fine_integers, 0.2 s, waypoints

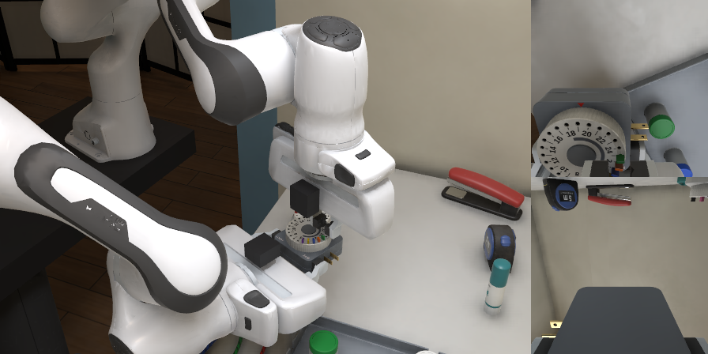R 714 37 132, 28 96 0, -96 28 0, 75. L 749 57 185, 0 0 -100, 96 -28 0, 14. Camera 1074 -588 757, -45 69 -56, 85 53 -2
71409,3661,13180,-10011,13331,9966,7451,74946,5697,18483,25163,18778,-22,1385

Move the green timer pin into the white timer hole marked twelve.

71433,3635,13220,-10004,13323,9968,6446,74988,5666,17867,25218,18736,39,1385
